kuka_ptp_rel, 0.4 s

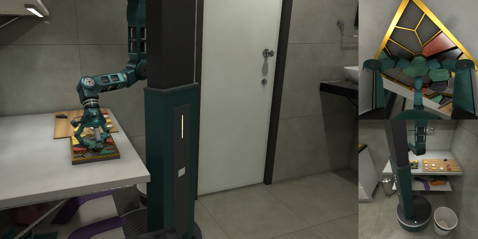R joints -85 -6 93 40 -77 101, 38 289 26, 0 1 -100, 93 -37 -1, 41, tips 0 -29 138, 25 14 136, -25 14 137. Torso joints 810. Base. Camera -887 925 470, 59 -75 -29, -78 -62 1

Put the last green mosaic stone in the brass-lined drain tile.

PTP_REL {A1 0.00, A2 0.02, A3 0.24, A4 -0.04, A5 -0.20, A6 0.17}
GRIP(47.0)
SET_thumb({thumb_x 0.0, thumb_y -5.1, thumb_z 1.0})
SET_index({index_x 5.0, index_y 3.0, index_z 1.5})
SET_middle({middle_x -5.5, middle_y 3.3, middle_z 1.1})
